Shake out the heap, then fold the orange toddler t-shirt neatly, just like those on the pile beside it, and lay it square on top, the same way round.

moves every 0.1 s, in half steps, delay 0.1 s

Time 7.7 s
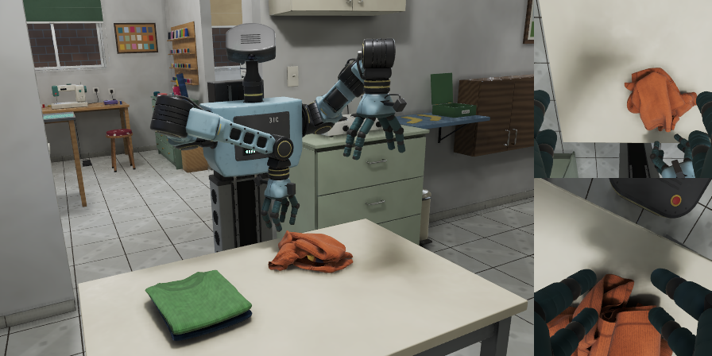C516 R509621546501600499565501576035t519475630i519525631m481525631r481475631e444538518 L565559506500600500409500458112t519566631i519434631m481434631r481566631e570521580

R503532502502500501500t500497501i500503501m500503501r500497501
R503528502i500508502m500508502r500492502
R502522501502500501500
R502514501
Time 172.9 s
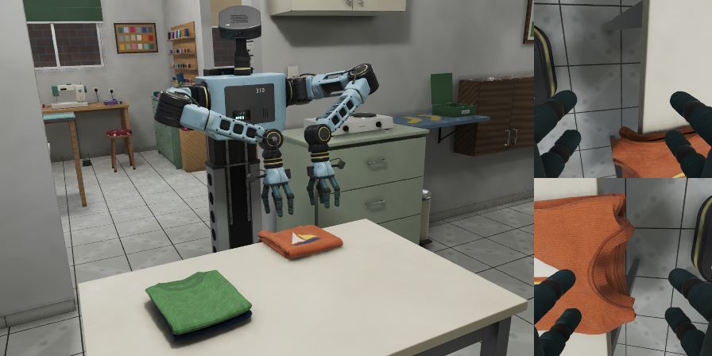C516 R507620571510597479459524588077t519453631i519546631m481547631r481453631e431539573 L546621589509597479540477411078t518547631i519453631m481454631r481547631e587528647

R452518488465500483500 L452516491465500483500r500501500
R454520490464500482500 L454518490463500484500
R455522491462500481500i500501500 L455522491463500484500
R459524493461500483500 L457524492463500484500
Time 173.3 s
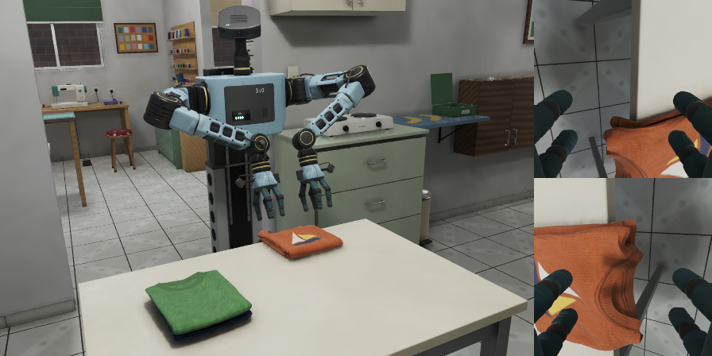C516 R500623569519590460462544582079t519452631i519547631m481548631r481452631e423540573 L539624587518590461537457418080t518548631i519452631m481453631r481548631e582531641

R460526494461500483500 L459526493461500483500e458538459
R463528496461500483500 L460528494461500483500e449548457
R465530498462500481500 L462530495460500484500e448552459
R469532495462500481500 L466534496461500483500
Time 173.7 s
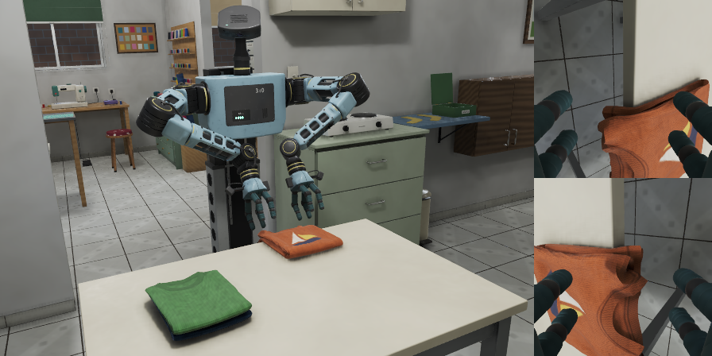C516 R494628567526578443468563570079t519452631i519548631m481548631r481452631e418546574 L533628585526578444532438428080t518548631i519452631m481452631r481548631e575537635

R476536493464500482500e481562513 L473536493463500484500
R484540489465500483500e482574519 L481540489464502485500
R494540481470500487500e485572521 L492538480469502488500
R502536477476500488500e493558517 L500534476475502490500
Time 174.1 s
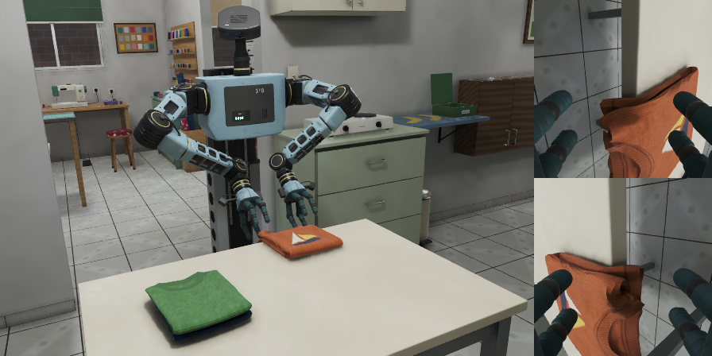C516 R491634565533563429474578557080t519452631i519548631m481548631r481452631e416557577 L529634583532563429526423442080t518548631i519452631m481452631r481548631e567547630

R507524480 L504522481485500494500
R505512489492500497500 L502512490
hold
hold
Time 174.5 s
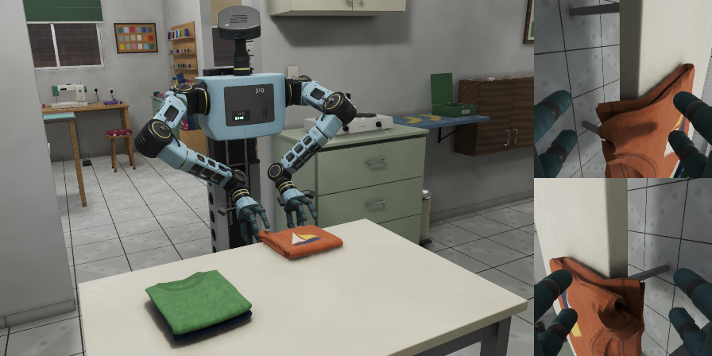C516 R492636562534557426477582552080t519452631i519548631m481548631r481452631e416561578 L530637580533558425524418447080t518548631i519452631m481452631r481548631e564551630

hold
hold
hold
L503500502
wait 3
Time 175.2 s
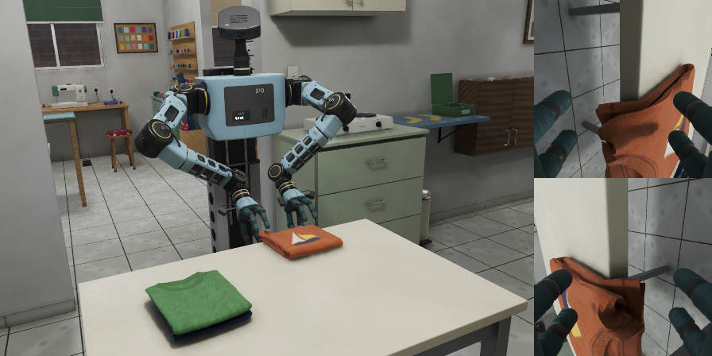C516 R492636562534557425476582552080t519452631i519548631m481548631r481452631e416561578 L530637580533558425524418447080t518548631i519452631m481452631r481548631e564551630

hold
R502502497 L502502497
R504504491 L506504492
R509508484 L509508484
R510508478 L512510476
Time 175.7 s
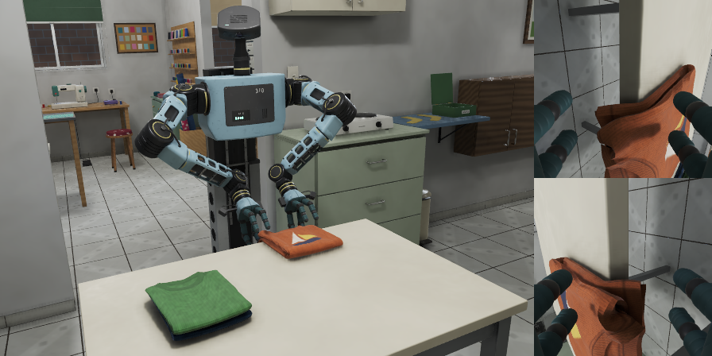C516 R492637561534557426476582552080t519452631i519548631m481548631r481452631e416561578 L531638579533558425524418447080t518548631i519452631m481452631r481548631e564551630

R514506473 L514508473
R515504471 L515504471
R516500470 L515500471
R515500471 L515498471
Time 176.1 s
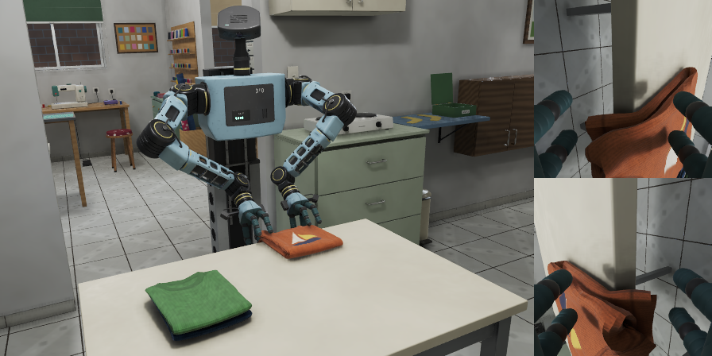C516 R494638556534557425476582552080t519452631i519548631m481548631r481452631e418561578 L533639574533558426524418447080t518548631i519452631m481452631r481548631e565552630

R513498475 L513498475
R509498480 L509498480
L506500487
R503498495
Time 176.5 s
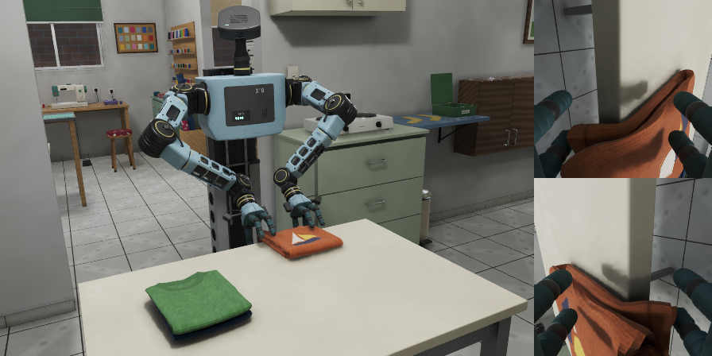C516 R496638552534557426476582552080t519452631i519548631m481548631r481452631e418561577 L534639570533558426524418447080t518548631i519452631m481452631r481548631e565551630

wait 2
L500498503
hold
Rt500508500i500492500m500493500r500509500 Lt500492500i500508500m500509500r500491500
R499496502t500512500i500489500m500489500r500513500 L502496501t500488500i500511500m500513500r500488500
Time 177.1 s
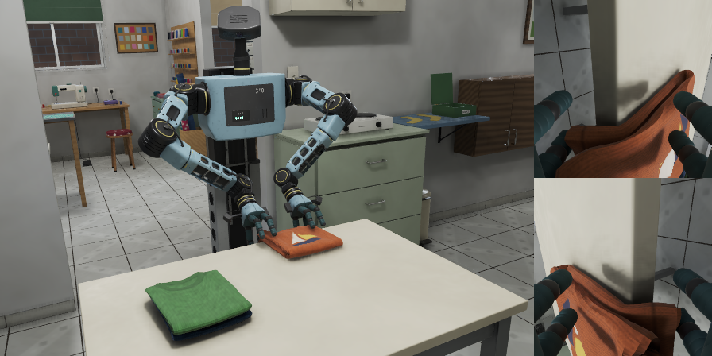C516 R496638552534557425476582552077t519454631i519547631m481547631r481453631e419561577 L535639570533558425524418447077t518546631i519453631m481454631r481547631e565551630

R499494502t500512500i500489500m500489500r500513500 L502494501t500488500i500511500m500513500r500488500
R499492502t500512500i500489500m500489500r500512500 L500492503t500488500i500511500m500512500r500488500
R499490504t500505500i500490500m500489500r500505500 L498492506t500495500i500511500m500505500r500495500
R497490508t500505500i500495500m500495500r500505500 L496490509t500495500i500505500m500505500r500495500
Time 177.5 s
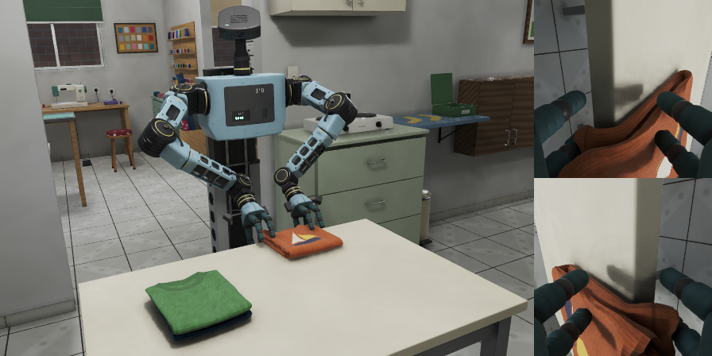C516 R496638552534557426476582552050t519468631i519535632m481535632r481467631e418560577 L535638570533558426524418447049t519532631i519466631m481465631r481533631e565551630

R496488512 L495488511i500505500m500505500r500496500
R495486514t500507499i500491498m500491498r500510499 L494486513i500500499
R494486515t500507498i500490498m500490498r500510498 L495486514t500498500i500504500m500503500
R494486515t501500500i500498500m500497500r500501500 L494486515t500493498i500511498m500509498r500490498
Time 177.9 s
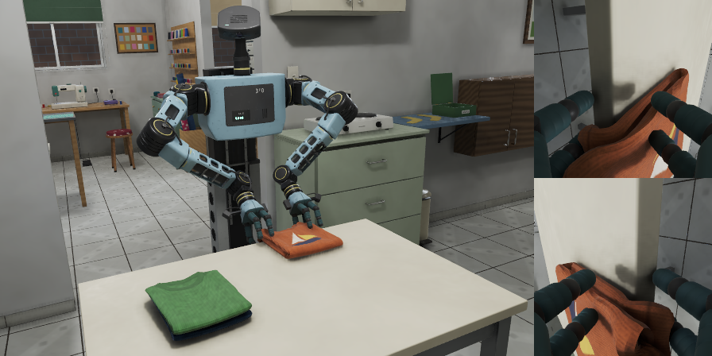C516 R495636554534557425476582552037t519474630i519527630m481528630r481474630e417560577 L534636572533558426524418447044t519529631i519469631m481469631r481530631e566550630

R494486515t500497501 L495484514t500499500i500502500m500502500r500499500
R495486511r500495501 L495486511t500501500e495490497
R497486508 L497486508
Rm500501500 L499490504
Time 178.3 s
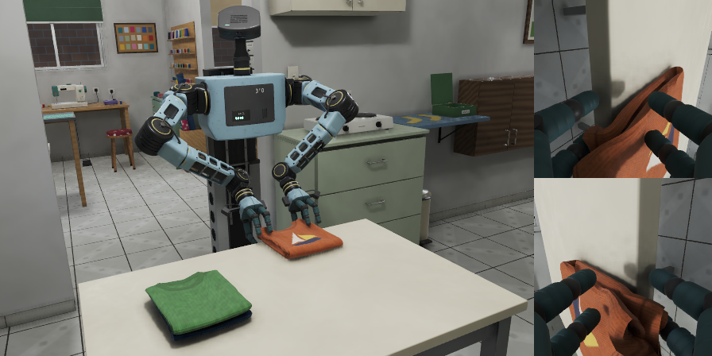C516 R495634555534557426476582552041t519471631i519529631m481528631r481472631e416559577 L533634573533558425524418448040t519528631i519472631m481472631r481528631e566548630

R500492500 L502492501t500501500
R502492497 L502492497
R505492493 L503492495
L503494495
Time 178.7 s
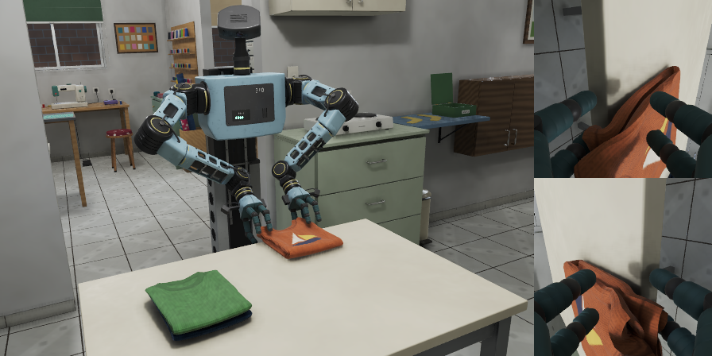C516 R495632555534557426476582552042t519471631i519529631m481529631r481471631e416558577 L533633573533558426524418447041t519529631i519471631m481471631r481529631e566547630

hold
hold
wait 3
R499498504500498500500t500505500i500495500m500495500r500505500 L498498506t500495500i500505500m500505500r500495500
R498498506 L495498511500498500500
